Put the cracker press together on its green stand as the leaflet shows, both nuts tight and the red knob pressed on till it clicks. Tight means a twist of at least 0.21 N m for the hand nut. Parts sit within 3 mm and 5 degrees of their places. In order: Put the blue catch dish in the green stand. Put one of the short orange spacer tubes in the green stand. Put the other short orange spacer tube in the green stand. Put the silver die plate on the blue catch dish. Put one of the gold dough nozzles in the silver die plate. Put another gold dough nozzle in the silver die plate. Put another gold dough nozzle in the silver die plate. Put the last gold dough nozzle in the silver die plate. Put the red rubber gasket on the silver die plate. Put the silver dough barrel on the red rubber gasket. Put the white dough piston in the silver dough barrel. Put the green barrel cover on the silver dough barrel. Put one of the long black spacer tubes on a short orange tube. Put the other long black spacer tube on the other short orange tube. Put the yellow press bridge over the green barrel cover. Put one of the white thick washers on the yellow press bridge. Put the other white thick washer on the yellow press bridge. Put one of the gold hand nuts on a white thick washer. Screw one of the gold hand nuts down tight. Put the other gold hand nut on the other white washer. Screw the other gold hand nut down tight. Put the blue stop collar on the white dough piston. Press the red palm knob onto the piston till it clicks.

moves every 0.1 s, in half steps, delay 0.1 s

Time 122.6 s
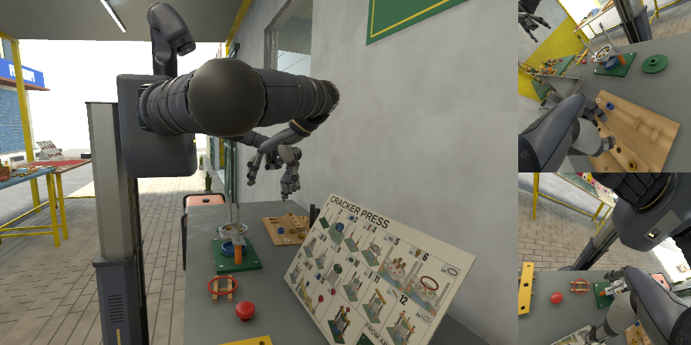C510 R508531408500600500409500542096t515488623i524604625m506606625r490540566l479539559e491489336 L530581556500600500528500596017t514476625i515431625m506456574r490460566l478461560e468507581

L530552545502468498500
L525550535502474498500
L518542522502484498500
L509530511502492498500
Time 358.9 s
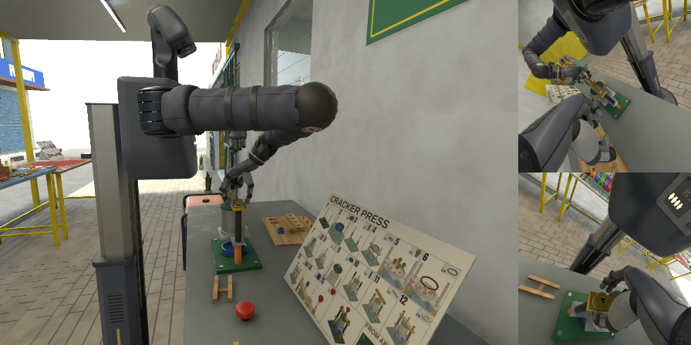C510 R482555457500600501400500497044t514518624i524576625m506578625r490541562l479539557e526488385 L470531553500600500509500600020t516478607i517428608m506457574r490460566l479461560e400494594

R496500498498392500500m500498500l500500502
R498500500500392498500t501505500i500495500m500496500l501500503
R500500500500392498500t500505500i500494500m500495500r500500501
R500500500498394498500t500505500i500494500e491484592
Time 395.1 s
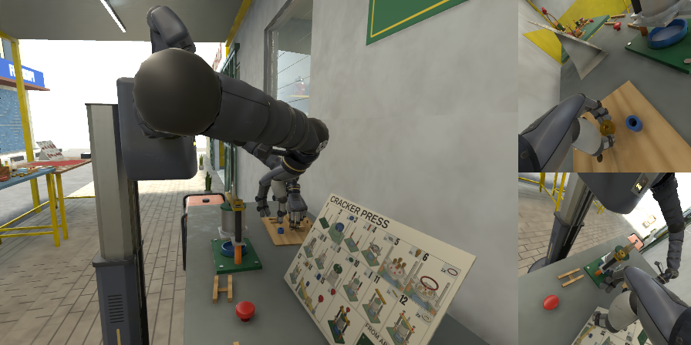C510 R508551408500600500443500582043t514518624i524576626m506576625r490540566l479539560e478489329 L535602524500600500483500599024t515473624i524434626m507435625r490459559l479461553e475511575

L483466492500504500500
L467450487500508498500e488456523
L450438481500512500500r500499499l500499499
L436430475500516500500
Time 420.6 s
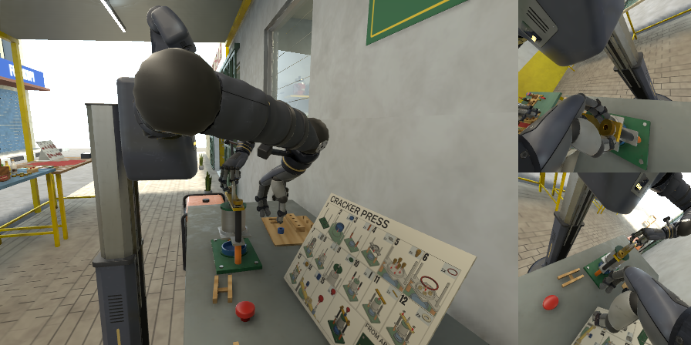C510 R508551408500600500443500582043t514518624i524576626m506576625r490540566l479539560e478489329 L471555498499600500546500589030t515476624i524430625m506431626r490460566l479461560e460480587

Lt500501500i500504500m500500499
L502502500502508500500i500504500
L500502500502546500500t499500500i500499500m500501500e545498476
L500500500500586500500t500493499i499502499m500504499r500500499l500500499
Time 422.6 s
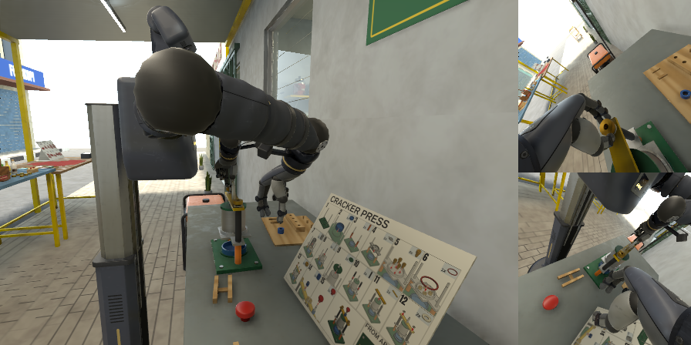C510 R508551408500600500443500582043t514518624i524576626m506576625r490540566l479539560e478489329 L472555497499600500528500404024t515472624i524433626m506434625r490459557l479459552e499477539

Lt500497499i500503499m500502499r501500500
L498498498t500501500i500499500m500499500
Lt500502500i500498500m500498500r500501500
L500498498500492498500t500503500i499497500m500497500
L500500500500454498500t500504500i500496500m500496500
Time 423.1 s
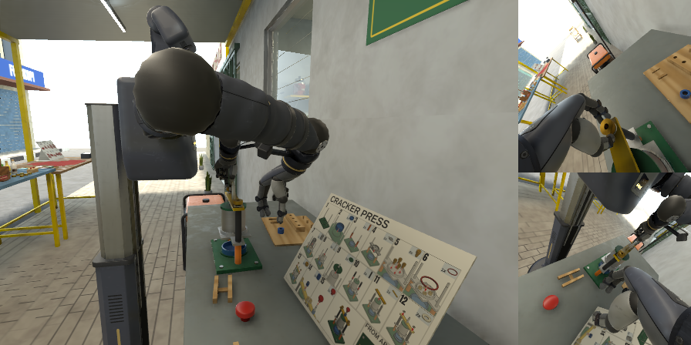C510 R508551408500600500443500582043t514518624i524576626m506576625r490540566l479539560e478489329 L471555497500600500528500404027t515473624i525431626m506432626r491459557l479459551e499477539

L500500502500412500500t500507500i499493499m500493499r500501502l500500503e480506556
L502500504498396500500i500495500m500494500r500501506l500501503
L502500504498394500500t500505501r500501505l500501506e464508583
L500500504500392500500
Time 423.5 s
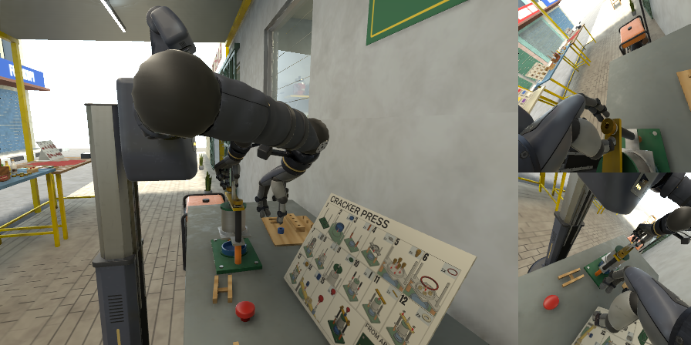C510 R508551407500600500443500582043t514518624i524576626m506576625r490540566l479539560e478489329 L472555497500600500574500433040t515479624i524424625m506425625r490460559l478460554e496478549

L500500502500392500500i500501500r500500502l500501504e445506589
L498500502498394500500r500500502l501501502
L498500502498394500500t500494500i500505500m500504500r500499504l501500502e425504587
L498500502500394500500t500493500i500506500m500505500
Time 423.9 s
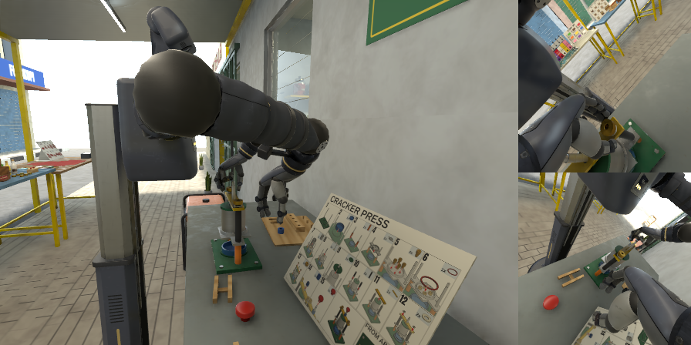C510 R508551408500600500443500582043t514518624i524576626m506576625r490540566l479539560e478489329 L472555498500600500600500509043t515482625i524424626m506424625r490460563l478461558e484480568

L498500502500394500500i500506500m500505500e412498576
L498500502498394500500t500494500i500506500m500505500
L498498500498402500500t500494500i500506500m500505500e410494555
L498500500500440500500t500494500i500506500m500505500
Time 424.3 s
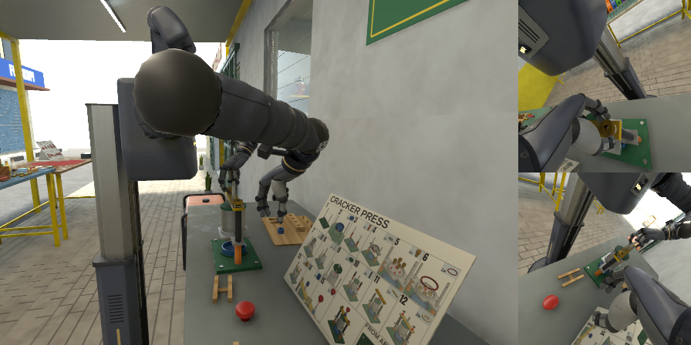C510 R508551408500600500443500582043t514518624i524576626m506576625r490540566l479539560e478489329 L471555498500600501569500572031t515476625i524430626m506429625r490459566l479461560e464480584

L498502500500480500500t500500499m500505500
Lt502494498i499503499m500502499
L502502498500508500500t503487496i499505498m500505498r500500498l500500498
L502500500500546500500t503479495i498507498m500506497r500500497
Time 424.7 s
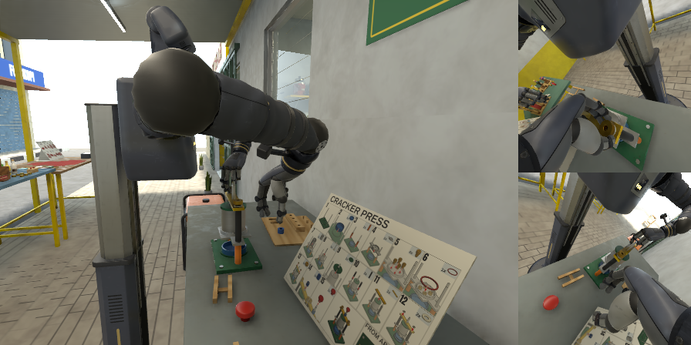C510 R508551408500600500443500582043t514518624i524576626m506576625r490540566l479539560e478489329 L471555498500600500538500593026t514475625i524435626m506433626r490459566l479461560e457479588

L502500500500586500500t502479494i498508497m500507497l500500497e579504452
L500500498500604500500t501481495i498509497r500500497
L500500496500608500500t501482495i499510497r500500497l501500498e592500427
L500500496500608500500l501499498
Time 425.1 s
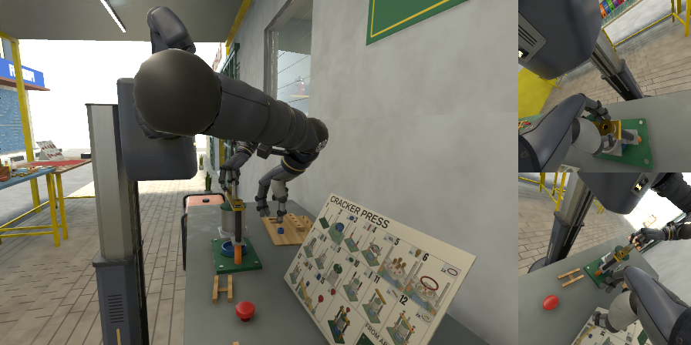C510 R508551408500600500443500582043t514518624i524576626m506576625r490540566l479539560e478489329 L471555498500600500580500560023t515472624i524434625m506433625r491460563l479461557e471481580

L498500498500608500500t500482495r499500497l501499498e579496411
L498500498500608500500
L498500496502608500500t499482495r500500497l500500498e562492408
L498500496502606498500
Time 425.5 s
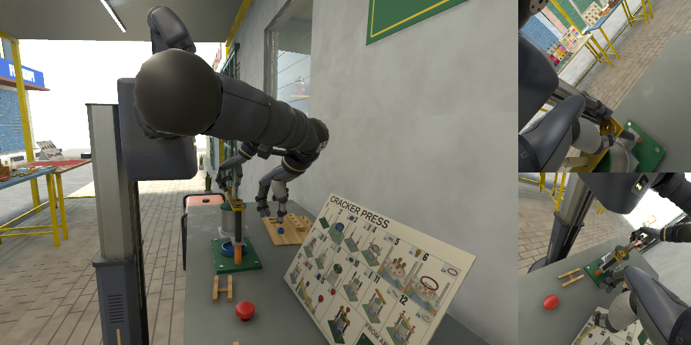C510 R508551408500600500443500582043t514518624i524576626m506576625r490540566l479539560e478489329 L472555498500600499598500482023t516472625i524435625m506433625r490460560l479460555e488480562

L498500498500606498500r500499497l500500498e540488418
L498500498500608500500
L496500498500600500500e523488428
L496500498500562500500r500499499l500499499
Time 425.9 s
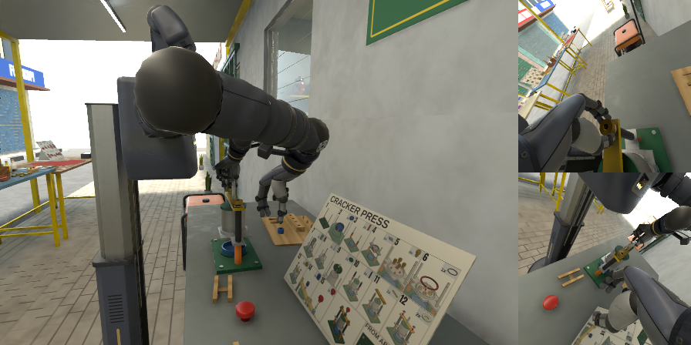C510 R508551408500600500443500582043t514518624i524576626m506576625r490540566l479539560e478488329 L472555498500600500554500416023t516472625i525434625m506433625r490459557l479460552e498478544

L498500498500522498500
hold
Lt499484495r499498499
L498500498500498500500t499487496i498508498m500506498r499499500
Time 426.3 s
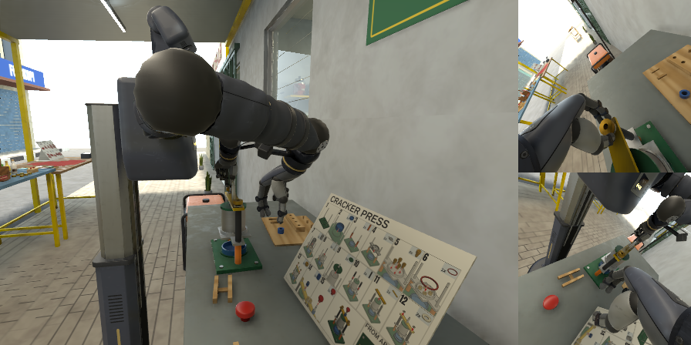C510 R508551408500600500443500582043t514518624i524576626m506576625r490540566l479539560e478489329 L472555497500600500528500404023t516471624i525434626m506433625r490458556l478459551e499477538

L498498498t500496499i499503499m500502499r500501500
Lt500501500i500499500m500499500r501501500
Lt500502500i500498500m500498500
L498498500498492500500t500503500i500497500m500497500
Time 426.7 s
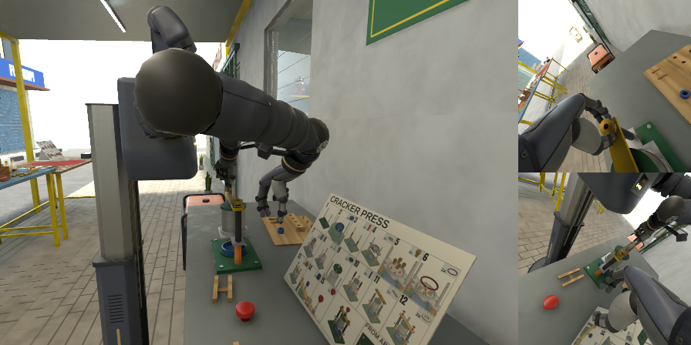C510 R508551408500600500443500582043t514518624i524576626m506576625r490540566l479539560e478489329 L472555497500600500528501404025t516472625i525432626m506431625r490458556l478459551e499477538

L500498500500454500500t500504500i500496500m500496500
L500500502500412498500t500509500i499492499m500493500r500502503l500501504
L502500504500396500500m500496500r499501506l500501503e473508574
L502500504500394500500i499496500r499501505l500502506
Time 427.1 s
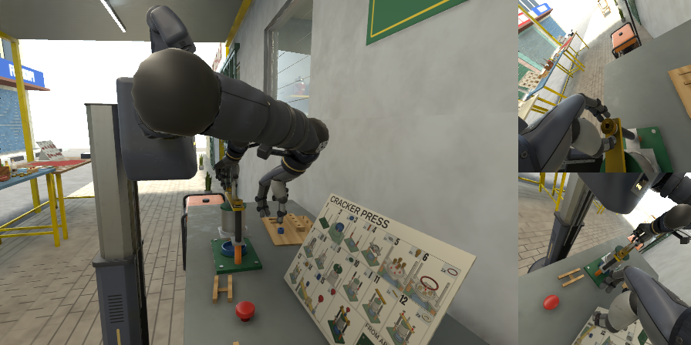C510 R508551407500600500443500582043t514518624i524576626m506576625r490540566l479539560e478489329 L471555497500600500567500426038t516479625i524426625m506425625r491459558l478459553e497478545

L500502502500394500500i499500500e455508586
L498502502498394500500i500501500r500499504l501501504
L500498502498394500500i500501500e435504588
L500498502500394500500t499495500i500504500m500504500r500500504l501500502
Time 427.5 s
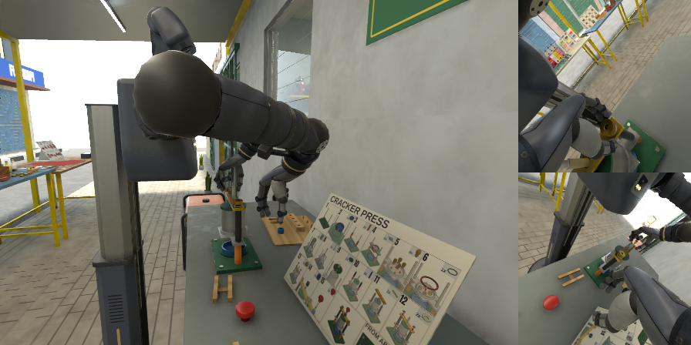C510 R508551408500600500443500582043t514518624i524576626m506576625r490540566l479539560e478489329 L471555497500600500600500498043t516482624i524424625m506425625r490459563l478461558e488480563

L500500502500394500500i500505500m500505500e419500582
L498500502498394500500t500495500
L498500502500392498500t500495500i500504500m500505500e402496573
L496500502500400500500t500496500i500504500m500505500
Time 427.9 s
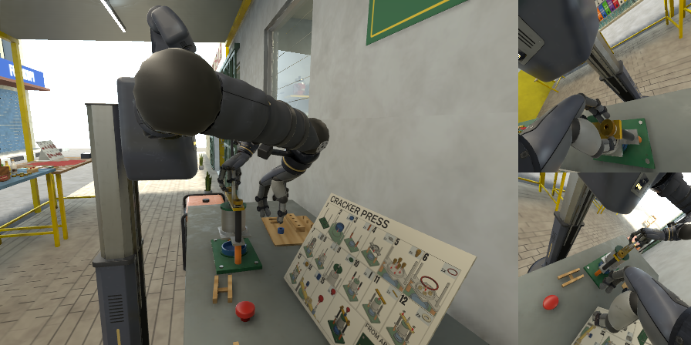C510 R508551408500600500443500582043t514518624i524576626m506576625r490540566l479539560e478489329 L472555498500600500569500572033t515477624i524429625m506429625r490459566l479461560e470481581

L498500500498440500500t500496500i500504500m500505500
Lt500495500i500504500m501500500
L502502498500498500500t500500499i500504500
L502502498500508500500i500504500
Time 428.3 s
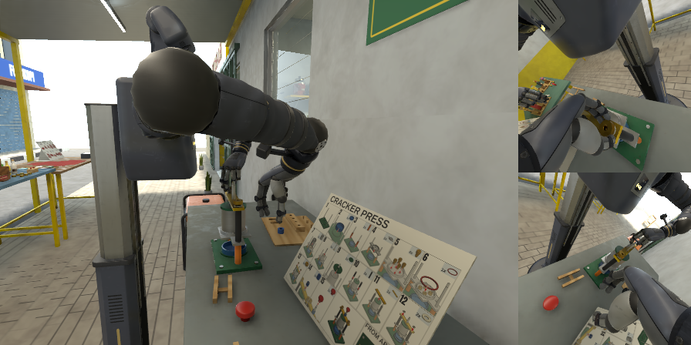C510 R508550408500600500443500582043t514518624i524576626m506576625r490540566l479539560e478489329 L471555498500600500538500593027t515474625i524433625m506432626r490459566l479461560e457480588

L500500500500546500500t500496499i500501500m500502499e543496476
L500500500500586500500t501488498i499503499m499505498r500500498l500500498
L502500498500604500500t501484497i499505498m499507498r500500497e593502437
L502500496500608500500t500484496i499507498m500507498l501500497
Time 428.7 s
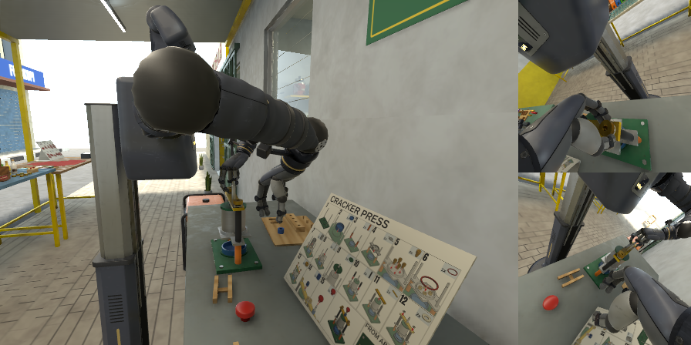C510 R508550408500600500443500582043t514518624i524576626m506576625r490540566l479539560e478488329 L471555498500600500573500568025t516473624i524434625m506433625r490459565l479461559e466480584

L502500496502608500500t499483496i499508498m500507498r500500497e589500416
L500500496502608500500t498483495m500508497r500500497l501499497e581492412
L499500494500608500500
L499500494500608500500r500500497l500500498e562492408
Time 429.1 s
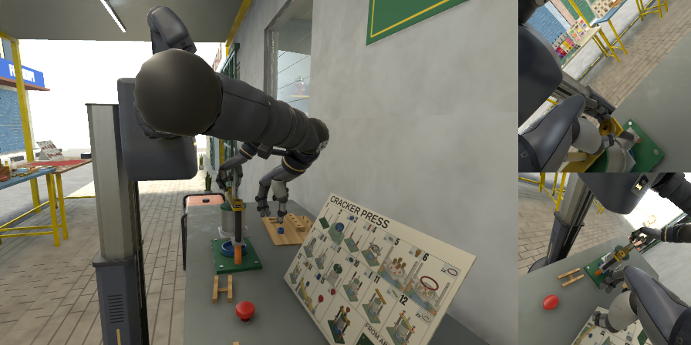C510 R508551408500600500443500582043t514518624i524576626m506576625r490540566l479539560e478489329 L472555498500600500600500503024t517472624i524434625m506433625r490460562l479461556e485480567

L498500496500608500500l500500498
L496500496502608500500t497484495r500499497l500500498e543490414
L497500494502608498500
L496500496500602500500r500499498l500499498e524488424
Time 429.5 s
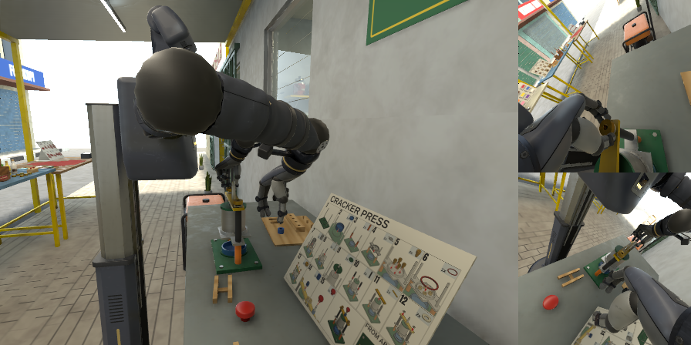C510 R508551408500600500443500582043t514518624i524576626m506576625r490540566l479539560e478489329 L472555498500600500563500422024t517472624i524434625m506433625r490459558l479460553e496479548

L496500498500564500500
L496500498
Li499510497r499499499l500499499
hold
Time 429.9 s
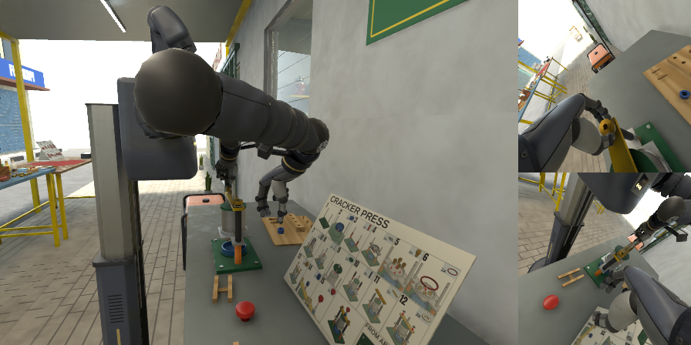C510 R508551408500600500443500582043t514518624i524576626m506576625r490540566l479539560e478489329 L472555497500600500529500404024t516471624i524433626m506432625r490459557l479459552e499477539

Lt498489497i499507498m500507498r500499499
L494498497t500496499i499502499m500502499r501500500
Lt500501500i499499500m500499500r501501501l500501501
L496498498t500502500i500498500m500498500r500501501
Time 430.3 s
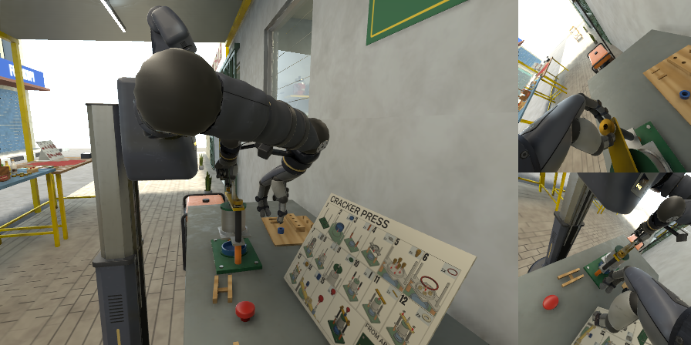C510 R508551408500600500443500582043t514518624i524576626m506576625r490540566l479539560e478489329 L472555497500600500529500404024t516472624i525433625m507432625r490458556l478458551e499477538

L496498500500492500500t500503500i500497500m500497500
L498500500500454500500t500504500i500496500m500496500
L502500500498414500500t499509500i499493500m500494500r500501502l501501503
L504500504498396500500t499507500m500496500r500501506e470508575
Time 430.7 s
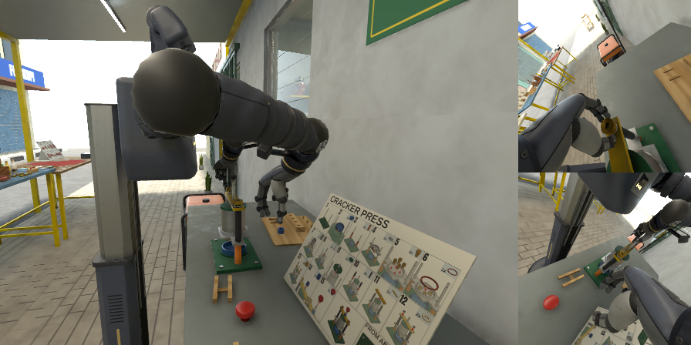C510 R508551407500600500443500582043t514518624i524576626m506576625r490540566l479539560e478489329 L471555497500600500551500414033t517476624i524428625m507427625r490459557l478459552e499478541

L501500506500394500500t499505500
L500500504500394500500i500499500l501502503e456508582
L498500502500394500500r500500502
L498500500500394500500i500501500r500500502l500501503e437506588
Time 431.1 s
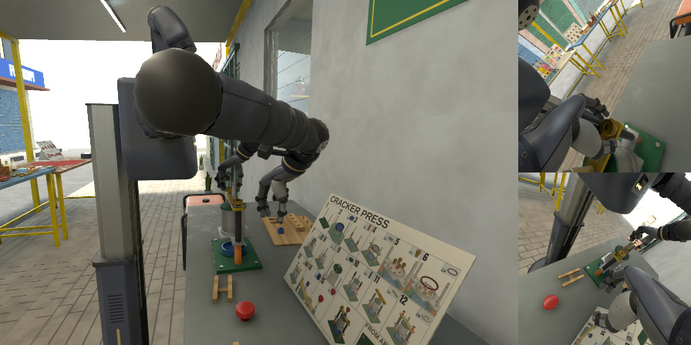C510 R508551408500600500443500582043t514518624i524576626m506576625r490540566l479539560e478489329 L472555498500600500598500478043t516482624i524424625m507424625r490460563l479461556e491479558

L498500502500394500500t499495500i500504500m500504500r500500503l500499503
L500500502500394500500i500505500m500505500e419500582
L498500502498394500500i500505500m500505500
L498500502498394498500t500496500i500505500m500505500e402498571
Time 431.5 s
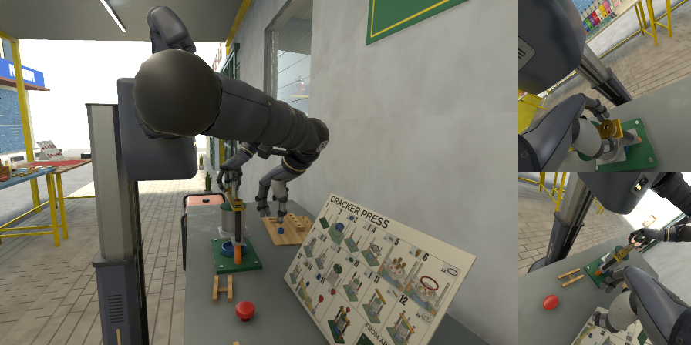C510 R508550408500600500443500582043t514518624i524576626m506576625r490540566l479539560e478489329 L472555498500600501583500556035t515478624i524428625m507428625r490460566l479461559e475481576

L498500502500400498500t500496500i500505500m500505500
L498498500500438500500i500505500m500505500
L498500498t500496500i500506500m499500500
Lt500501500i500506500
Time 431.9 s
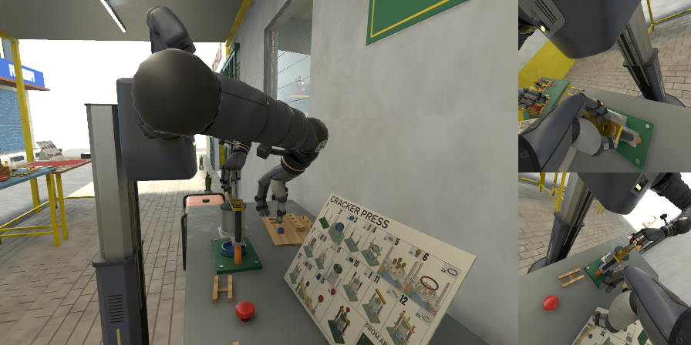C510 R508550408500600500443500582043t514518624i524576626m506576625r490540566l479539560e478489329 L471555498500600500538500593027t515475624i524433626m507432626r490460566l479461559e458480588

L502502500500508500500t501496499i500502499m500503499
L502502502500546500500t501489497i499504498m500506498r500500498l500500498e540500478
L502502500500586500500t501485497i499506498m500508498r500500497
L502500498500604500500i499507498l501500497e595500433
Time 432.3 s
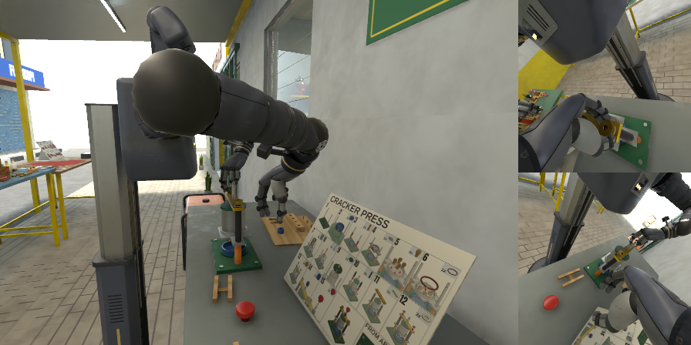C510 R508550408500600500443500582043t514518624i524576626m506576625r490540566l479539560e478489329 L471556498500600500559500581025t515474624i524434625m506433625r490460565l479461558e461480586

L502500498500608500500t500487497i499507498r500500497
L500500498500608500500t500485496i499508498m500507498r500500497l501499497e587498416
L500500498500608500500t499484495i498510497m500508497
L500500498500608500500r500500497l500500498e569496410
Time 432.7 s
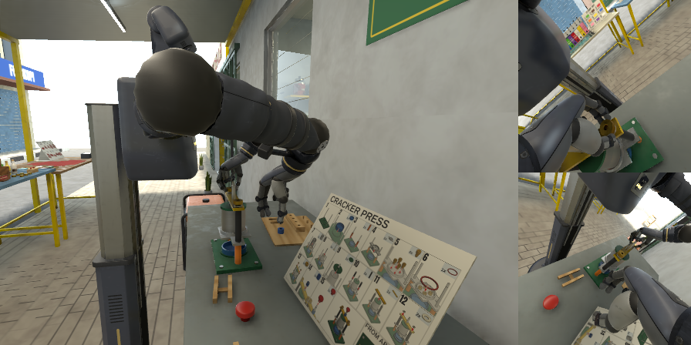C510 R508551408500600500443500582043t514518624i524576626m506576625r490540566l479539560e478489329 L472556498500600500597500523024t516473624i524434625m506434625r491460562l480461556e481481571

L500500496502606500500r499500497l500500498e562490408
L500500496502606498500l500500498
L498500496500608498500e541488414
L498500496500608500500t498485496r500499498l500499498
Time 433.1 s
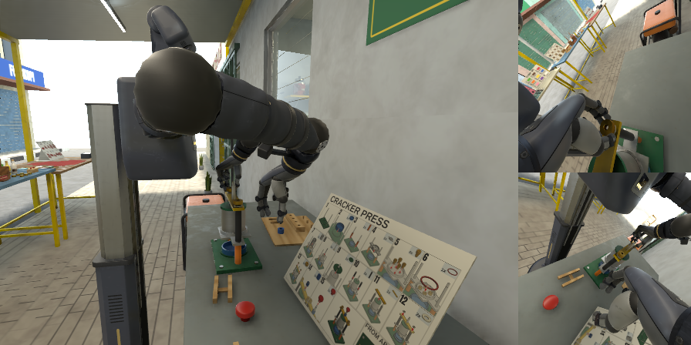C510 R508551408500600500443500582043t514518624i524576626m506576625r490540566l479539560e478488329 L472556498500600500583500445024t517473624i524434625m506434625r490460559l479460553e494480553

L498500496500600500500e523488428
L498500496500562498500
L498500498500522498500
Lt497486496r500498499l500499500
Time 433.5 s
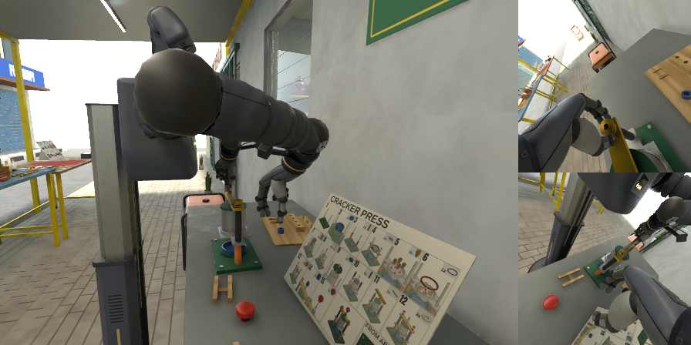C510 R508551408500600500443500582043t514518624i524576626m506576625r490540566l479539560e478489329 L471556497500600501529501404024t516472624i524433625m506434625r490459557l479459551e499477539

hold
Lt498489497i499508498m500506498r500499500
L498498498t500496499i500503499m500502499r500501500
Lt501501500i500499500m500499500l500501500
L498498498t501502500i500498500m500498500r500501500
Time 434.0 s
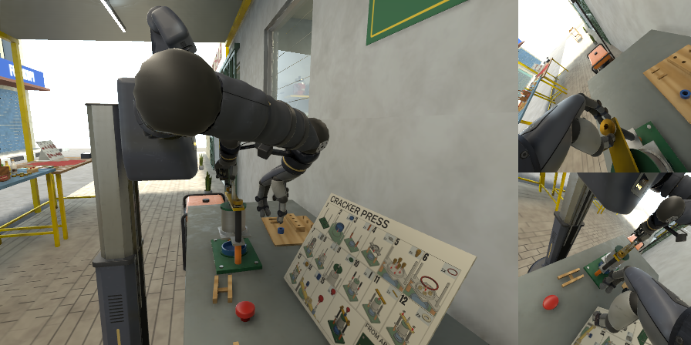C510 R508551408500600500443500582043t514518624i524576626m506576625r490540566l479539560e478489329 L471556497500600501528501404025t516473624i524432625m506433625r490458556l478458551e499477538

L500498498498492500500t500503500i499497500m500497500
L500498500500454500500t500504500i499496500m500496500
L500500502500412498500t499507500i499493499m500492499r500501502l500500501
L502502502500396500500i500495500m500494500r500501506l501501505e473508570
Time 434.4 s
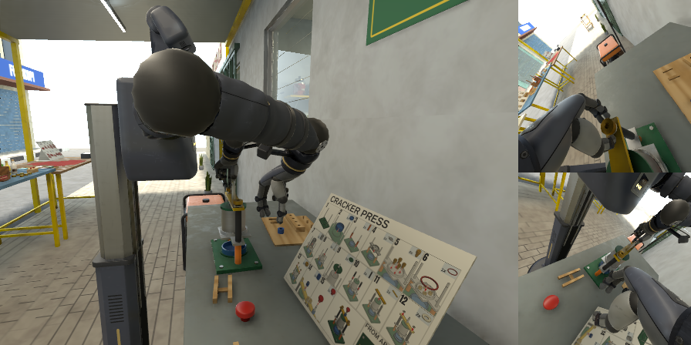C510 R508551407500600500443500582043t514518624i524576626m506576625r490540566l479539560e478489329 L471555497500600500551500414033t516476624i524428626m506429625r490459557l478459551e499478541

L502502504500394500500t499505500l500500504
L500500504500392500500l500501503e455508586
L500498502498392500500r500500502l500500502
L500500502498394500500r500500502e435506590
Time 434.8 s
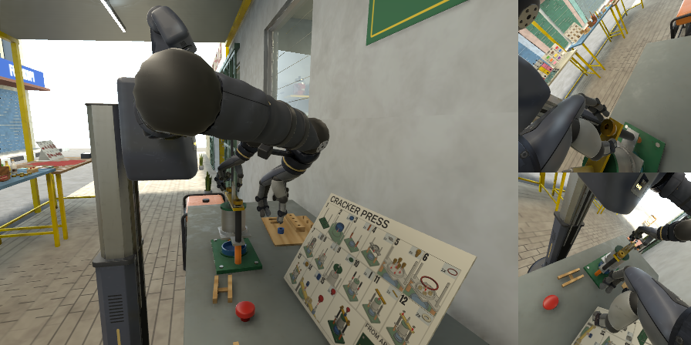C510 R508550408500600500443500582043t514518624i524576626m506576625r490540566l479539560e478489329 L472555497500600501598500479043t515482624i524424626m506424625r490460562l478460556e491480558

L498500502500394500500t500496501i500505500m500504500r500500504l501501504
L498500502500394500500i500506500m500505500e420500580
L498500502498394500500t500496500m500505500
L498500502500394498500t500495500i500506500m500505500e404496571
